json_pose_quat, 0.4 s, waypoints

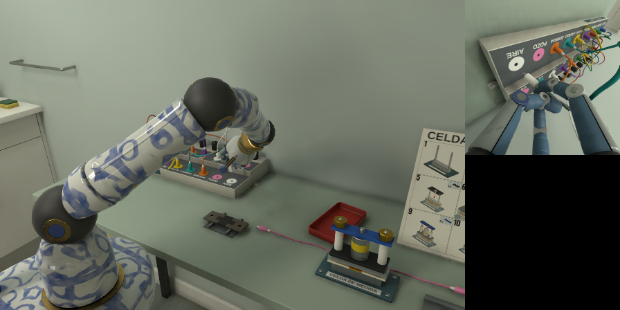R 637 22 112, 38 67 -63, 32 55 77, 8, tips 0 21 118, 7 -3 142, -7 -3 142. Base. Camera -259 -603 626, 75 52 -41, 55 -83 -5
{"arm": {"position": [0.637, 0.022, 0.112], "rotation": [0.109, 0.236, 0.873, 0.414], "gripper": 0.008, "thumb": [0.000, 0.021, 0.118], "index": [0.007, -0.003, 0.142], "middle": [-0.007, -0.003, 0.142]}, "base": [0.000, 0.000, 0.000]}

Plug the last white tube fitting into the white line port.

{"arm": {"position": [0.639, 0.026, 0.089], "rotation": [0.112, 0.234, 0.871, 0.418], "gripper": 0.009, "thumb": [0.000, 0.021, 0.117], "index": [-0.007, -0.004, 0.134], "middle": [0.007, -0.004, 0.134]}}
